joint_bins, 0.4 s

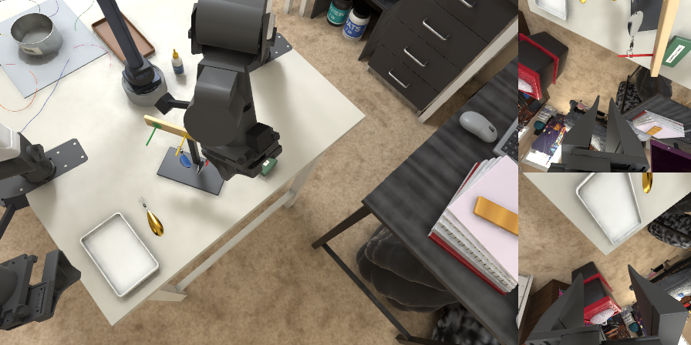R joints -15 -9 113 54 76 7, 341 -327 128, 42 14 -90, 27 92 27, 75. L joints 46 22 59 75 106 58, 368 0 215, 47 -10 -88, -22 95 -22, 18. Camera 540 -110 731, -26 27 -93, 58 81 7

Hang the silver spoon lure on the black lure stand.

128 128 128 128 128 128 255 127 130 124 125 128 125 61
